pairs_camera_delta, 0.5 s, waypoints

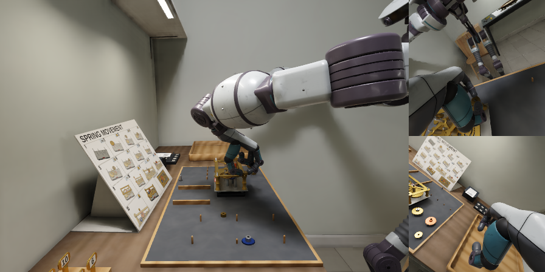R 190 -75 1323, 3 99 16, -100 4 -6, 18, tips 24 31 133, 26 85 135, 9 54 93. L 134 131 840, 3 98 18, -96 8 -26, 7, tips 30 -39 132, 27 -76 135, 9 -56 78. Base. Camera 357, -3 -99 -16

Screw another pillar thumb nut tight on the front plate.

R: position x=-1 y=+0 z=-1 grip=+1 thumb thumb_x=+0 thumb_y=+0 thumb_z=+0 index index_x=-1 index_y=+1 index_z=+0 middle middle_x=+0 middle_y=+0 middle_z=+0 | L: position x=+0 y=+1 z=+0 rotation rx=+0.0 ry=+18.8 rz=+3.3 grip=-7 thumb thumb_x=-1 thumb_y=-18 thumb_z=-8 index index_x=+4 index_y=+20 index_z=-12 middle middle_x=+0 middle_y=+0 middle_z=+0 | base forward=+0 left=+0 turn_left=+0.0
